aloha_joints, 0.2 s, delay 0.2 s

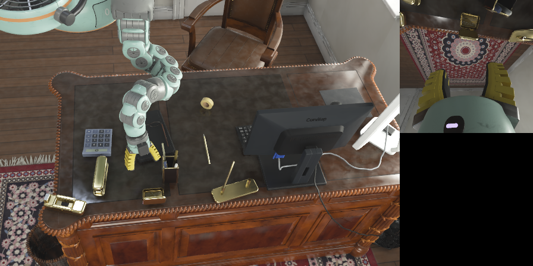R joints 52 2 -31 34 -58 -37 116, 464 -222 285, 28 -10 -95, 45 89 4, 63. Torso joints 833. Camera 1015 -815 1503, -31 53 -79, 80 59 8
[0.899, 0.038, -0.549, 0.602, -1.011, -0.639, 2.019, 0.72, 0.833]

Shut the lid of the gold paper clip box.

[1.298, 0.018, -0.558, 0.526, -0.633, -0.653, 2.006, 0.07, 0.833]
